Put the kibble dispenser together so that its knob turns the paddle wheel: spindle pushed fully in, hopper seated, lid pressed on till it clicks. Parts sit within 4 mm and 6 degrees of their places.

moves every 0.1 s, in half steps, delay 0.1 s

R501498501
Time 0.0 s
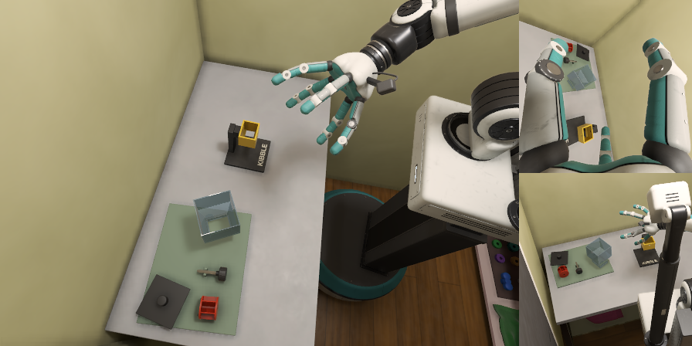C563 R531610339427547450445502583158t500410647i585472647m553573647r447573647l415472647e659525346

B499503500
B498512500
B497524500
B495536500
B493544500
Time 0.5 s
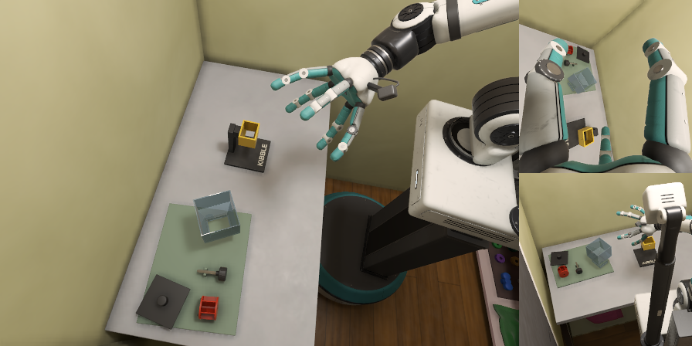C563 R530610331427546450445502583158t500410647i585472647m553573647r447573647l415472647e657525337

R500500494 B492548500
B493549501
B493546501
B494541500
B495532500
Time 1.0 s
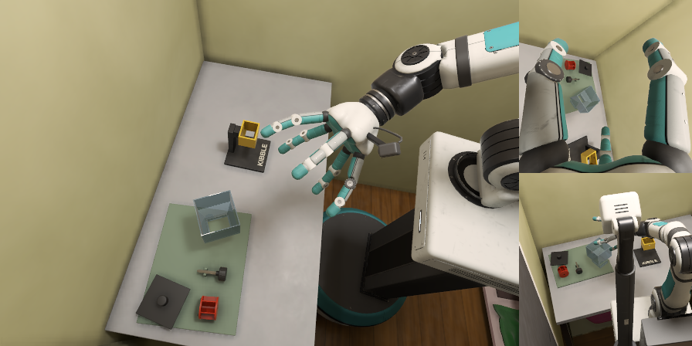C563 R525611304427547450445502583158t500410647i585472647m553573647r447573647l415472647e653525312

B497521500
B499509500
hold
hold
hold
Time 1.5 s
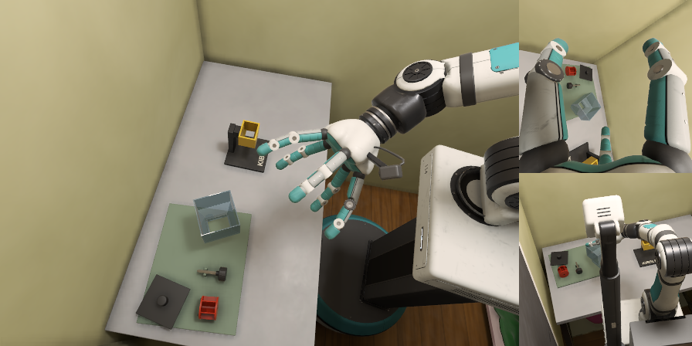C563 R524610300427546450445502583158t500410647i585472647m553573647r447573647l415472647e652525307

hold
hold
hold
hold
hold
R497506497498500496500t500503500i497501500m498498500r502498500l503501500
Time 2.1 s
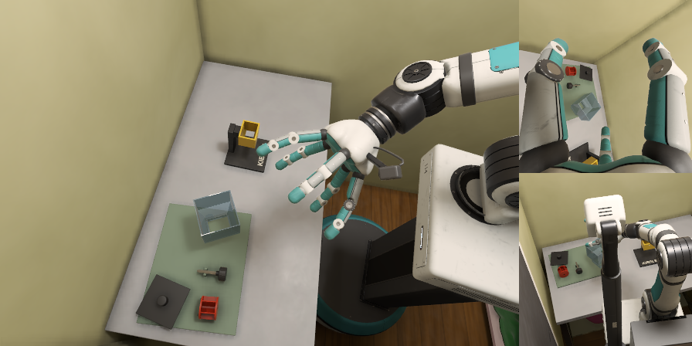C563 R524610299427547450445502583158t500410647i585472647m553573647r447573647l415472647e652525307

R491514492497502492500t500506500i494502500m496495500r504495500l506502500
R483530486495504482500t500509500i491503500m495493500r505493500l509503500
R475542479492506473500t500510500i491503500m494492500r506492500l509503500
R468552472492508468500t500509500i490503500m494491500r506491500l510503500
R465558467492508465500t500507500i490503500m494491500r506491500l510503500
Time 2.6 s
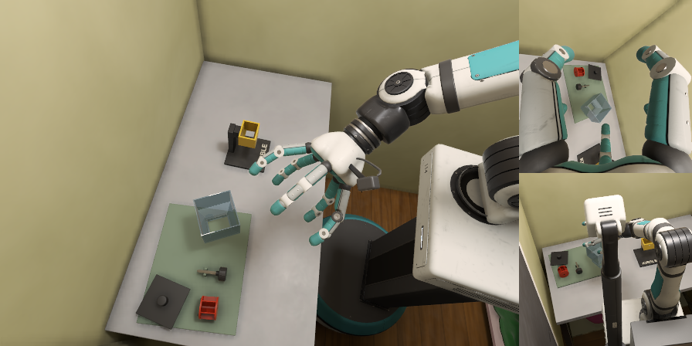C563 R519620294435557451450516585137t500423647i573476647m545562647r455562647l427476647e641524311

R464558465494510463500t500505500i490503500m494491500r506491500l510503500
R465560467495512465500t500505500i490504500m494491500r506491500l510504500
R465560467498512465500t500506500i490504500m494491500r506491500l510504500
R464560465498512465500t500507500i490504500m494491500r506491500l510504500
R462562464499514466500t500508500i496501500m497497500r503497500l504501500
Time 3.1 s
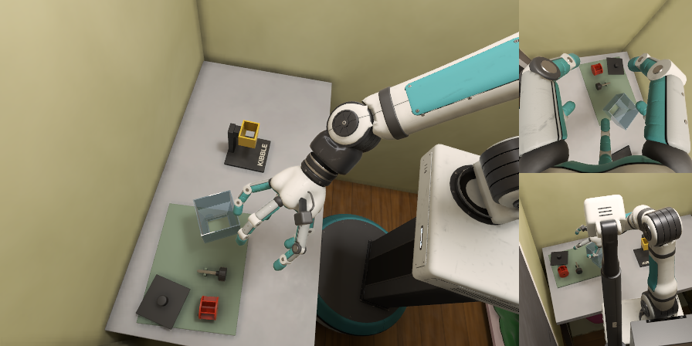C563 R509637284452575454468534588109t500433647i558482647m536549647r464549647l442482647e618525312

R464564463502516466500t500509500i496501500m497497500r503497500l504501500
R464564463504518467500t500505500i499500500m499500500r501500500l501500500
R464564463504518467500i489503499m494491499r506491499l511503499
R462566461506520467500i499500500m499499500r501499500l501500500
R461568460508520469500t500503500i501500500l499500500
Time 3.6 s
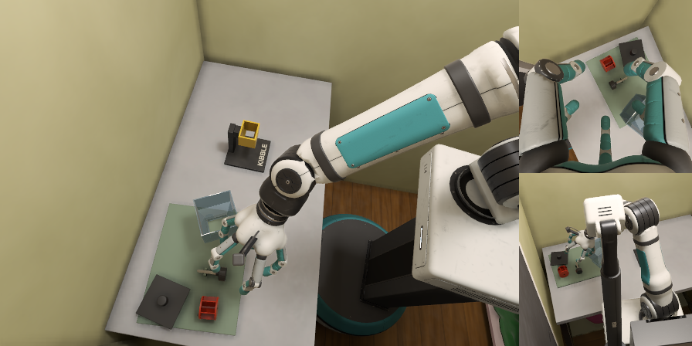C563 R499656274471588463493537593094t500440647i550484647m531543647r469543647l450484647e594534307

R459570458509522470500t500504500i503499500l497499500
R459572458509524473500m501501500r499501500
R459572458511526474500
R458574457511526474500
R459572458511524477500
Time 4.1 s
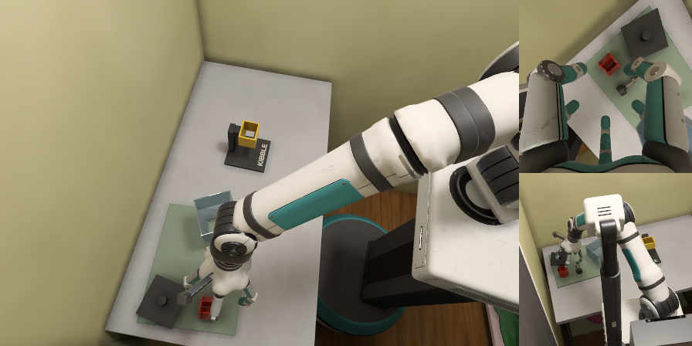C563 R487676263490597476522526594096t500444647i553483647m533545647r467545647l447483647e572552297

R464566463511524483500
R475546471507518490500
R487528482503512494500
R494510494501506499500
hold
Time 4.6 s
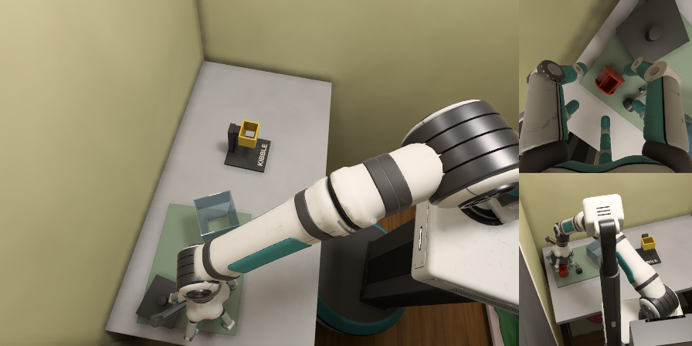C563 R481688256497598483538517591096t500444647i553483647m533545647r467545647l447483647e562566291

hold
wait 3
R504496501
R506494503
hold
hold
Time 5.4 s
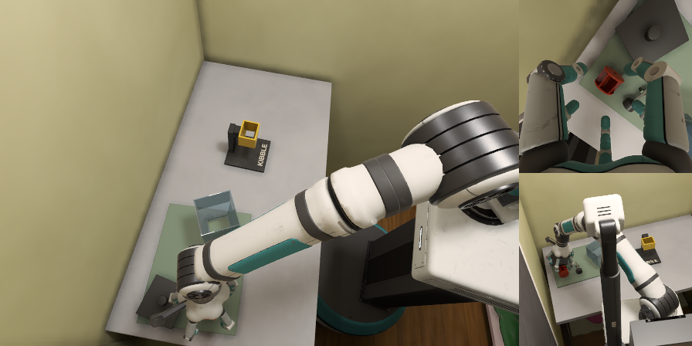C563 R481687257497598483538517591096t500444647i553483647m533545647r467545647l447483647e563565291

hold
R501506501t500504500i497501500m498497500r502497500l503501500
R503518503t500507500i493502500m496494500r504494500l507502500
R506534503t500510500i490503500m494492500r506492500l510503500
R506544503500500500500t500511500i489504500m493491500r507491500l511504500
R506544503t500511500i489504500m493491500r507491500l511504500
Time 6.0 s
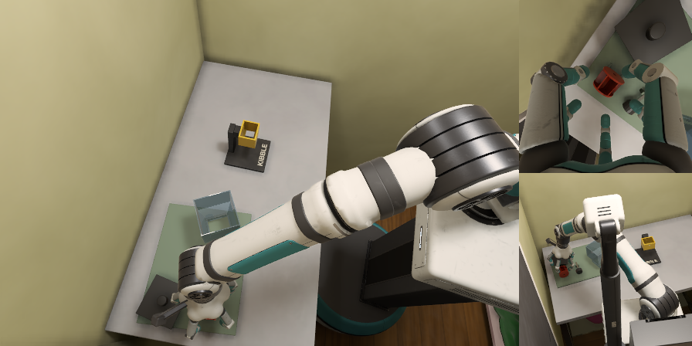C563 R481693257497598483538517591080t500452647i546485647m528539647r472539647l454485647e560569290

R503536503500500500500t500511500i489504500m493490500r507490500l511504500
R503526503t500511500i489503500m493490500r507490500l511503500
R503516503t500511500i489503500m493490500r507490500l511503500
Rt500511500i489504500m493490500r507490500l511504500
Rt500506499i489504499l511504499
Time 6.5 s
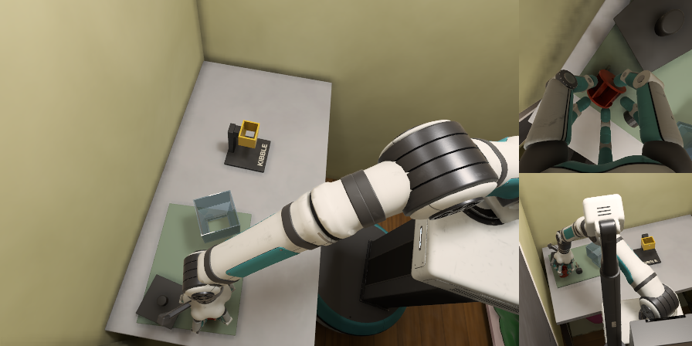C563 R482701257497599483538517591045t500470647i530490647m518525647r482525647l470490647e558573290

Rt500507499i500500499m496495499r501499499l500500499
Rt500504498i492502496m497496497r505493496l507501497
Rt500509496i483505492m493490494r511486492l515504493
Rt500513493i475507488m490486490r515481488l522506489
Rt500514493i472507487m490487491r515481488l522505489
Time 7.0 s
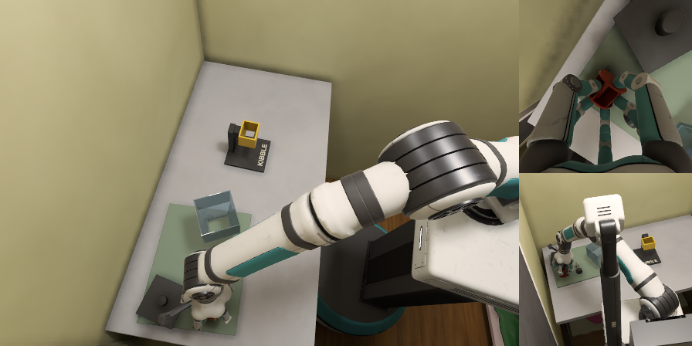C563 R482701257497598483538517591030t500477646i530491647m511516644r483521647l474493646e558573290

Ri472508486m491488492r515483489
R503496500i474507487l520503490
R503486497m492488492r515485489
R504470493l521502490
R508446489
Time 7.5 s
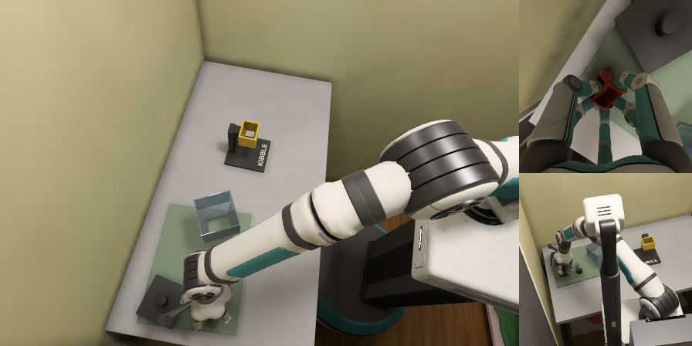C563 R482698256497598483538517591028t500477646i530491647m511515644r484520646l475494646e559571290

R513426490503502500500
R517414514r516486490l521501490
R521412542503504500500
R523422572504504498500
R523432586504504498500
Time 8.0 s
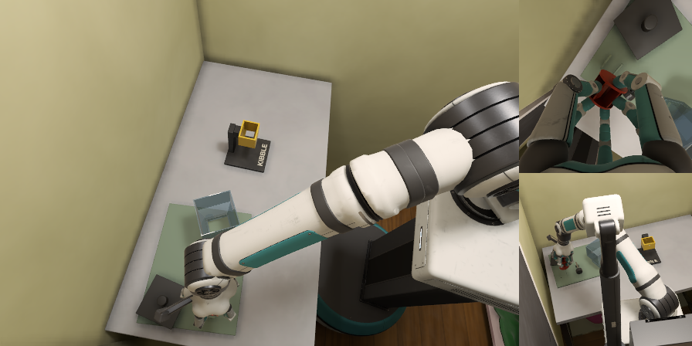C563 R486678263496599486540515590028t500477646i530491647m511515644r484520646l475494646e568556294

R522444593504502498500
R521452597504502498500i473506487r517486490l521500490
R522458601504502498500
R522462601504504501500
R521466603504504501500
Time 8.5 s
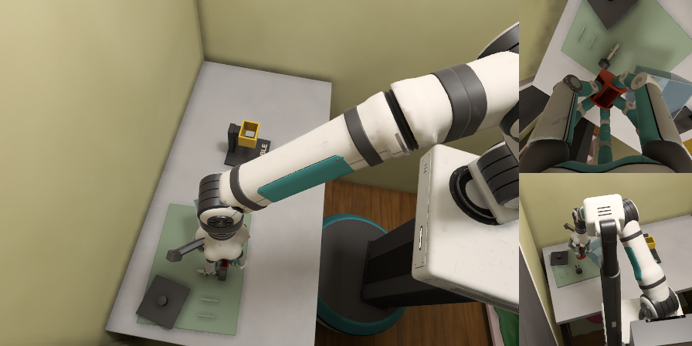C563 R491666289496599489543512590028t500477646i530490647m511515644r484520646l475494646e577545306

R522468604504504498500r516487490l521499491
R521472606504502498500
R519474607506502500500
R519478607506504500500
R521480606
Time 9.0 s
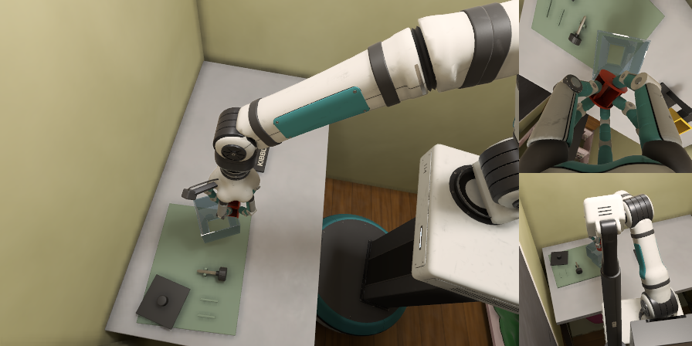C563 R496659315496600492545509589028t500477646i530490647m511515644r484520646l475493646e583541314

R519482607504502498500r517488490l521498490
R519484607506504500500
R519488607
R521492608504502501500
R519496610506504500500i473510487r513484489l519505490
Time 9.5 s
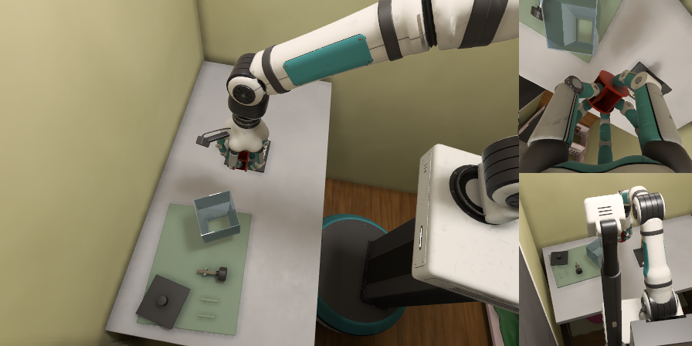C563 R501656346496600496547506588017t500484643i532489649m506511640r488516644l480494644e587539326

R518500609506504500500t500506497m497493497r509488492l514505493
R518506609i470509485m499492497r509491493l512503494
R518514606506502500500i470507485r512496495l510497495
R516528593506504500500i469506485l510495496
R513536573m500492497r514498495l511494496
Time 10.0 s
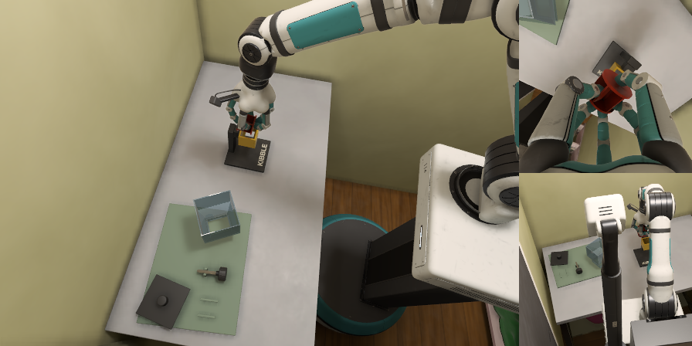C563 R505659374496600500550502586015t500483643i533490649m506510641r486512643l482498643e585542336

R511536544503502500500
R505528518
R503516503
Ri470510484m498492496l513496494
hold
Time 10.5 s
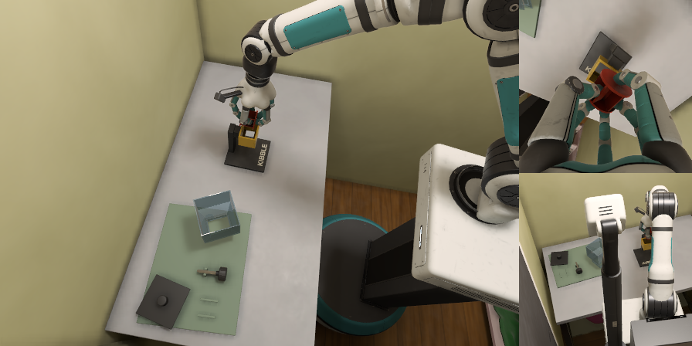C563 R506666380496600501551501586016t500483643i533488649m508510641r488514644l481496644e583546340

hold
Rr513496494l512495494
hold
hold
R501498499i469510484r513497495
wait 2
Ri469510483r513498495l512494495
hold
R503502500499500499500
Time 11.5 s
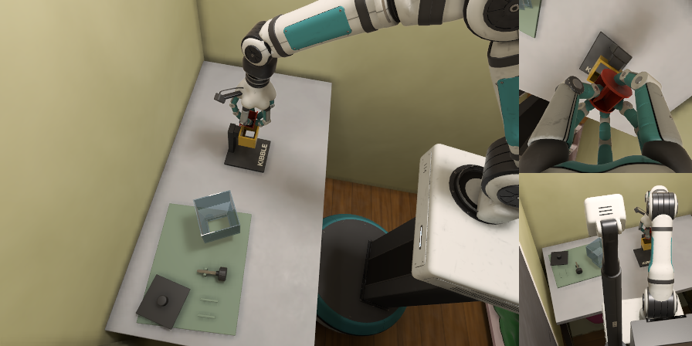C563 R506666380496600501551501586016t500483643i533489649m508510641r488515644l481495644e583546340

R503506500500500494500
R504512498498500490500t501506497i468510483r513499495l511493495
R504516498497502486500
R504518498497502486500
R504518498498500490500
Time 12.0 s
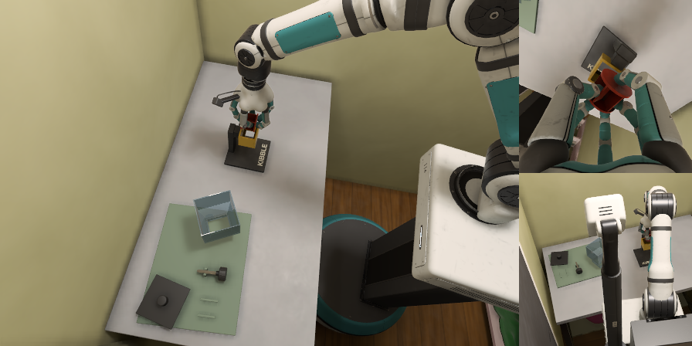C563 R507670379506600499552498586016t500483643i533489649m508510641r488515644l481495644e579550341

R504516498
R503514500t501506497m499492497r513500496l511493496
R501520501
R501530501
R500532500t501504498i471509485m501495498r509501497l507493497
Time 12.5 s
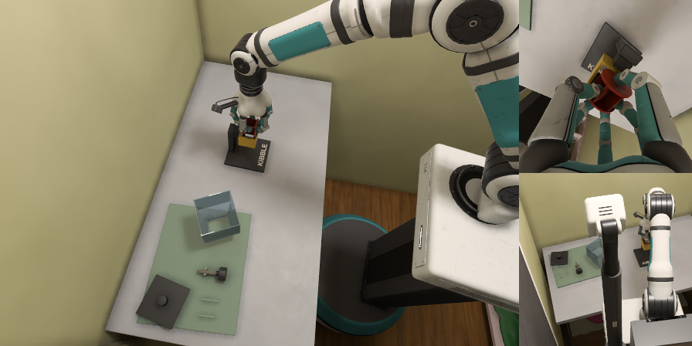C563 R507676379508600499551497586016t500483643i533489649m508510641r488515644l481495644e576553342

R503528500t501502499i475508488m502497500r507502499l505493498
R503526500t501502499i474508488m502496500r508501498l507494498
R503528503t500504498i475508490m497496498r509490493l513503493
Rt500506497i473509488m496494496r511487491l515504491
R503526503i473509488r512487491l516503491
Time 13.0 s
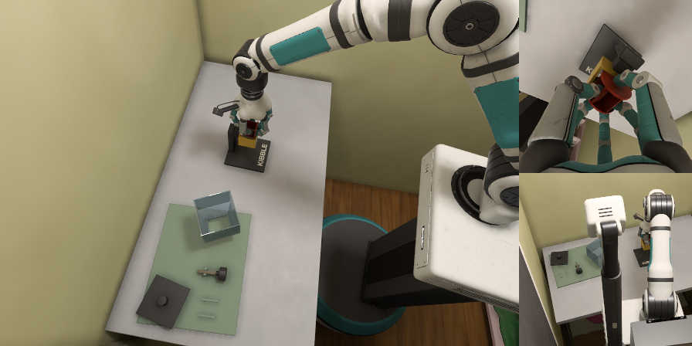C563 R507677379505600499551498586017t500484642i531490647m506511640r485515645l479497644e575554343

hold
hold
hold
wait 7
R501516501
R501506501
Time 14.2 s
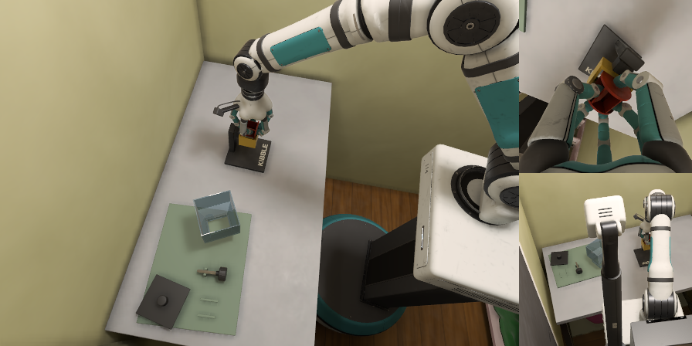C563 R507677379505600499551498586017t500484642i531490646m505511640r485514645l479497644e576554343

R501494501498500496500
R501478501500500500500
R503466500
R501460499
R501466499501500501500
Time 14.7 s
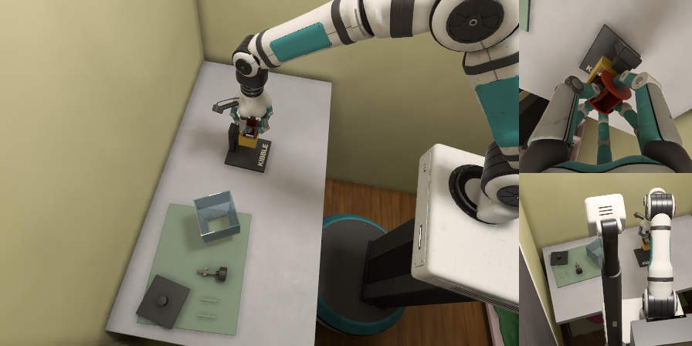C563 R507673380506600499551498586017t500483642i531490648m506511640r485514644l480497644e578551342

R503476500
R503486500
hold
hold
Ri472509486m497493496r512490491l515501492
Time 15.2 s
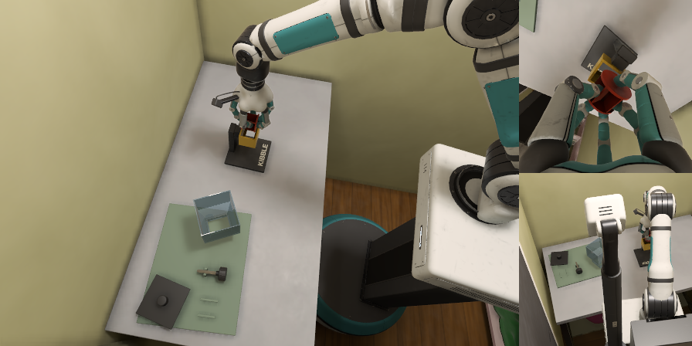C563 R507669379505600500551498586017t500483642i531490648m506511640r485514644l480497644e579549341

hold
R503502500497500497500
R503506500497500494500
R501512501498500493500
R500514500500498494500
R503516500
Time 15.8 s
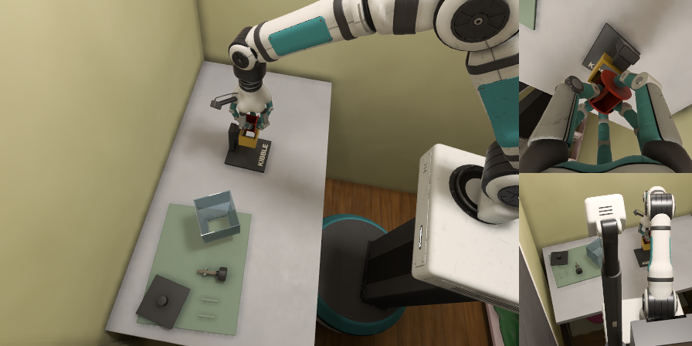C563 R507671379510600498551497586017t500483642i531490648m506511640r485514644l480497644e577552342

R503516500
R503522500r512490493
R503532500
R503534500
R501526501
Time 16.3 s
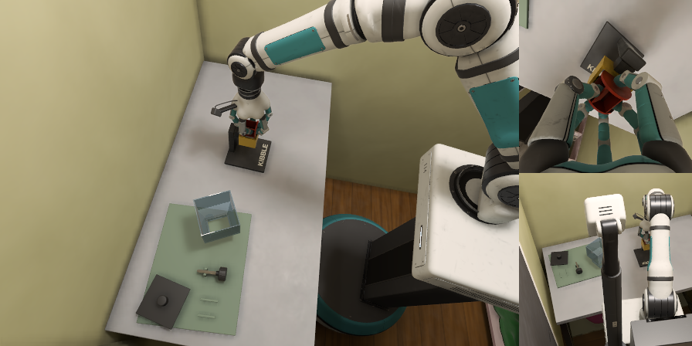C563 R507677379509600498550497586017t500484642i531491647m505511640r485514645l479497644e575555343

R503528503i474508488r513489491l516501492
R503528503
R503528503
hold
hold
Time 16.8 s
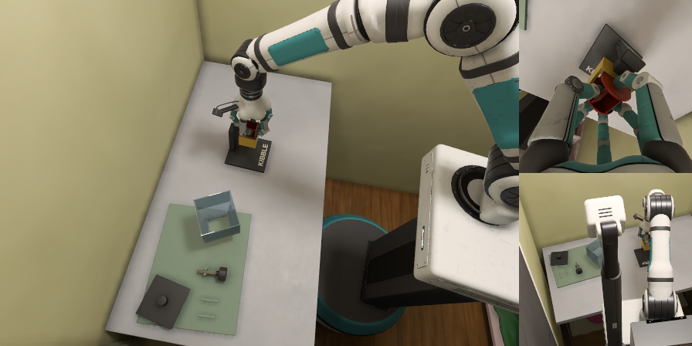C563 R507677379507600499550497586017t500484642i530491646m504511640r484514645l478497645e575555343

hold
hold
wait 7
R501518501
R501508501498500496500
R500494500
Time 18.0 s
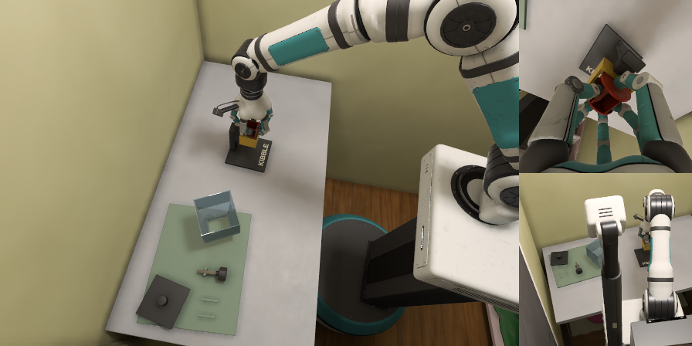C563 R507677380507600499550497586018t500484642i530492646m504512640r483514645l478497645e575554343

R500480500
R500466500500500500500
R504460498
R504464498500500503500i473508487
R501474499
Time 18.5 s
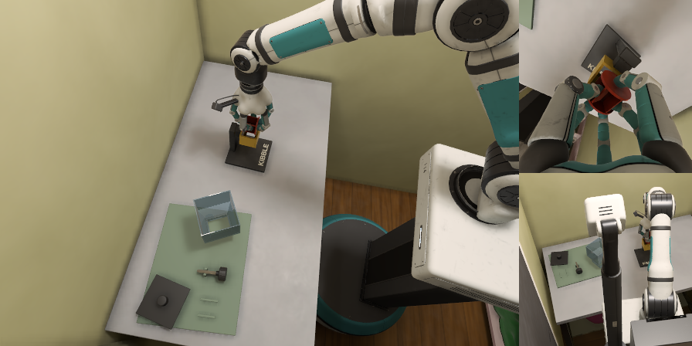C563 R507670379507600499550498586017t500483643i531491647m505511640r484514644l479497644e578551341

Rr513489492l516501492
R501494501
hold
hold
R503500500500502497500
R501502501498504493500
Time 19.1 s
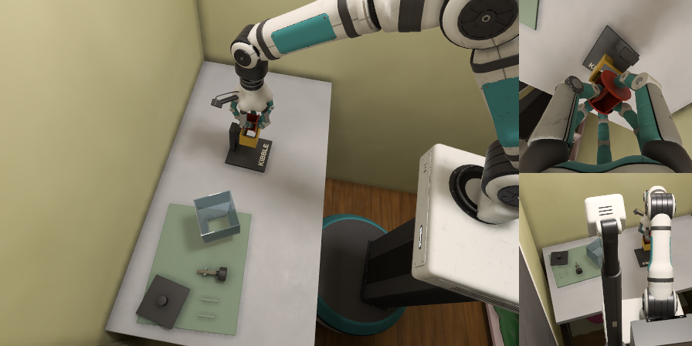C563 R507669379507600498550498586017t500483643i531491647m505511640r484514645l479497644e578550341

R499502501497506489500
R499504501497510486500
R500508500498508490500
R501512501500504494500
R501512501
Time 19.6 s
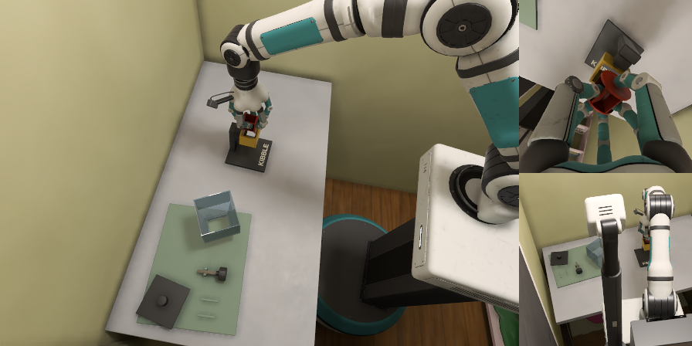C563 R507670379516599496555494583017t500483643i531491647m505511640r484514645l479497644e574555343

R503516500i472509486m497493496r512490492l515501492
R503526500
R504534501
R504536501
R503528500
